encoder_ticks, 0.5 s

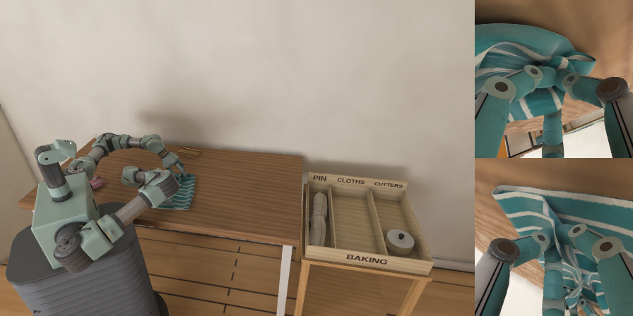R joints 103 -17 -103 106 -151 117 155, 415 148 888, 61 -6 -79, -25 93 -27, 0, tips 0 -5 147, 8 5 148, -7 3 149. L joints 74 70 -71 112 -118 72 72, 532 319 888, 47 -32 -82, 62 78 5, 0, tips 0 7 146, 7 -1 145, -8 -6 147. Torso joints 265. Base. Camera 272 -1027 1880, 33 76 -55, 91 -41 -2
3223,1858,882,3260,327,3375,3816,0,0,-5,147,8,5,148,-7,3,149,2892,2847,1240,3324,708,2862,2873,0,0,7,146,7,-1,145,-8,-6,147,265,0,0,2048

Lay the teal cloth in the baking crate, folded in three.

3223,1859,882,3260,328,3375,3816,33,0,-26,147,25,15,147,-24,14,146,2892,2847,1240,3323,708,2863,2872,34,0,27,147,26,-15,147,-25,-14,146,265,0,0,2048
